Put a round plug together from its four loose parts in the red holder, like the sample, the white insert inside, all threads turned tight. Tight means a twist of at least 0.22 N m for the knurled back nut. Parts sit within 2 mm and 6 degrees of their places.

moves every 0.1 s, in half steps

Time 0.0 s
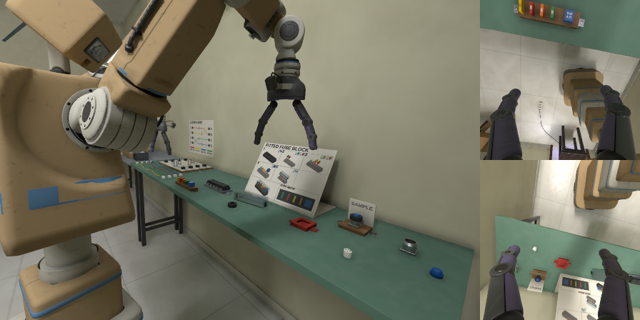C510 R525514378500600500421500561126t500426646i500574647e491446334 L402539509500600500579500439126t500575646i500426647e354462482

R496498499 L496498499
R499498497
R500496492
R503494482503502499500
R506494473503504497500
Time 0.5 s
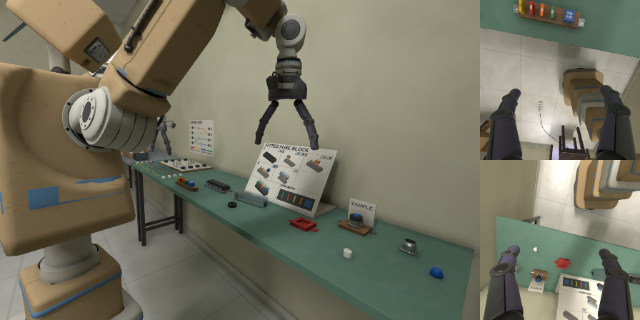C510 R525514377500600501421500562126t500426646i500574647e491446332 L402539509500600500579500439126t500575646i500426647e354462482

R508494461503504497500
R511494451505506497500e493502462 L499498497
R512498443505506497500e492504453
R510502436507506498500e491510447
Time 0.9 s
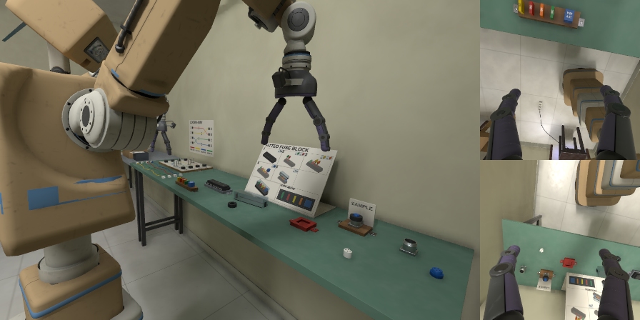C510 R528513369502600504424499564126t500426646i500574647e490447323 L402539509500600500579500439126t500575646i500426647e354462482

R507508431509506499500e494518439
R504516428510506501500e494526433
R499528429510504503500e494532431
R493538435511500504500e496540432
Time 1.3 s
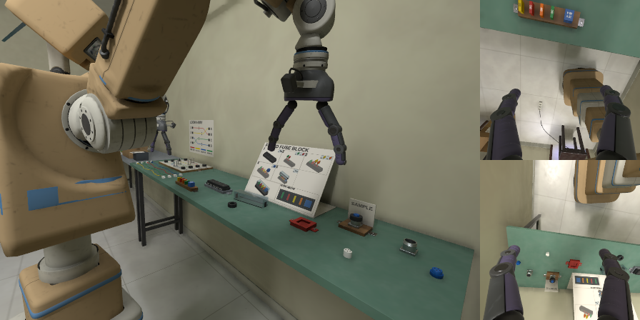C510 R530518353501599512426493567126t500426646i500574647e488453307 L402539509500600500579500439126t500575646i500426647e354462482

R486548443513498506500e499552430
R478558455512494508500e503560436
R473566473514488509500
R468572490517482507500
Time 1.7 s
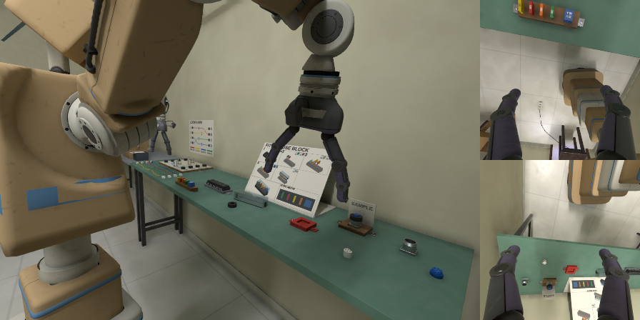C510 R526530343495597523424482562126t500426646i500574647e488466292 L402539509500600500579500439126t500575646i500426647e354462482

R462574509517478507500e517584459
R458572527517478512500e529588475
R461568544520482517500e538590493
R462562561519488521500e546592508
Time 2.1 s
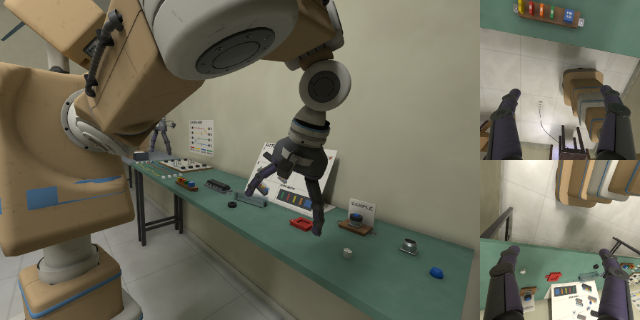C510 R518546349482592535418467547126t500426646i500574647e493485286 L402539509500600500579500439126t500575646i500426647e354462482

R463554572516494524500e550584526
R462544582512492523500e554572540
R461534584507488519500e556554555
R462522582502486513500e555538565
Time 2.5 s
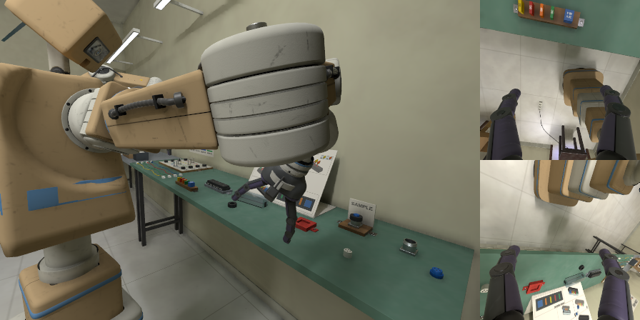C510 R510557365465585540422450538126t500426646i500574647e504500293 L402539509500600500579500439126t500575646i500426647e354462482

R465514577498484508500e551526571
R471506566493482502500e546512575
R476500557489484496500e539492575
R485494548486486491500e532468573
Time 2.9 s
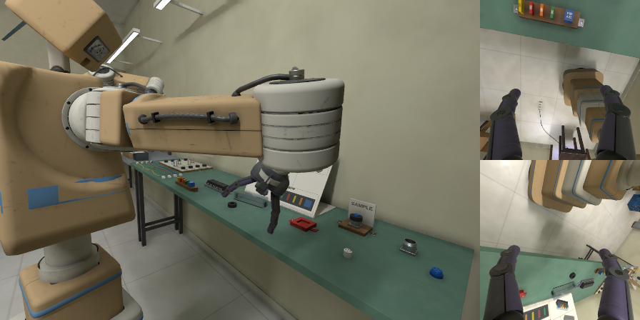C510 R504559380458585531419450530126t500426646i500574647e514502309 L402539509500600500579500439126t500575646i500426647e354462482

R495490536486488485500e523458568
R504486526483490482500e518450564
R510484516483492480500e507442557
R518480508482496476500e500438546
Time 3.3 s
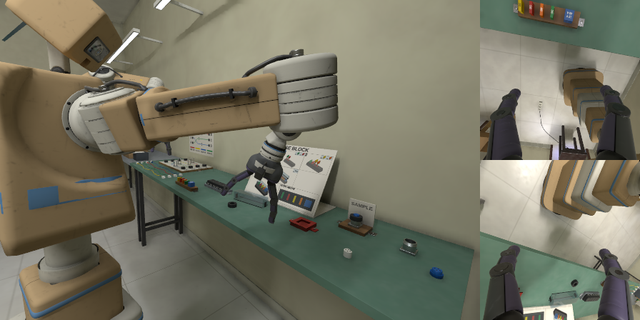C510 R505557386467593517412463529126t500426646i500574647e517492322 L402539509500600500579500439126t500575646i500426647e354462482

R524476503482500476500e497442543
R528474498484502476500e492444537
R529472494486504477500e487442529
R528472492488504477500e485448522
